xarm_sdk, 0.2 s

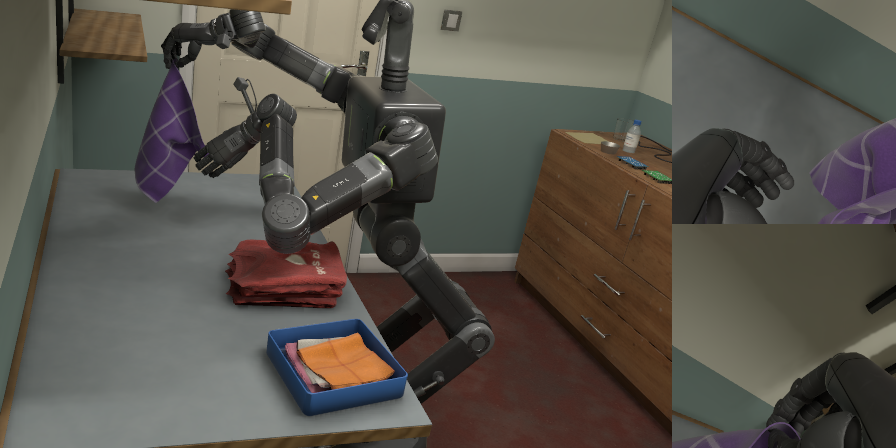R 525 -144 397, 31 -35 -89, 88 -24 40, 0, tips 16 45 121, 22 57 125, 4 55 124, -13 53 122, -27 54 109. L 436 -40 209, 23 -78 -58, -77 -51 38, 43, tips 15 -18 124, 22 -76 125, 4 -76 125, -13 -76 121, -28 -78 109. Base. Camera 593 1613 784, -26 -88 -40, -96 23 13
right.set_servo_cartesian([525.2, -144.4, 397.4, 155.6, 13.5, 69.1])
right.set_gripper_position(0)
right.move_thumb(16.0, 45.1, 121.1)
right.move_index(21.7, 56.7, 125.1)
right.move_middle(4.1, 55.2, 123.6)
right.move_ring(-12.5, 52.7, 121.8)
right.move_little(-27.1, 54.4, 109.2)
left.set_servo_cartesian([436.1, -40.3, 209.2, 147.2, -46.0, -31.8])
left.set_gripper_position(378)
left.move_thumb(15.0, -18.2, 124.2)
left.move_index(21.5, -75.8, 125.1)
left.move_middle(4.0, -76.0, 125.3)
left.move_ring(-12.8, -76.3, 121.4)
left.move_little(-27.6, -78.0, 109.4)
base.move(0.0, 0.0, 0.0)

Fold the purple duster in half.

right.set_servo_cartesian([525.2, -144.4, 397.5, 155.5, 13.5, 69.0])
right.move_thumb(17.3, 55.1, 116.9)
right.move_index(20.0, 46.9, 121.6)
right.move_middle(4.3, 53.4, 122.7)
right.move_ring(-12.6, 52.6, 121.8)
right.move_little(-27.2, 54.3, 109.2)
left.set_servo_cartesian([436.3, -48.1, 207.2, 147.2, -46.0, -31.8])
left.set_gripper_position(381)
left.move_thumb(15.0, -18.0, 124.3)
left.move_index(21.5, -75.9, 125.1)
left.move_middle(4.0, -76.1, 125.3)
left.move_ring(-12.7, -75.5, 121.4)
left.move_little(-27.6, -77.4, 109.4)
base.move(0.0, 0.1, 0.0)
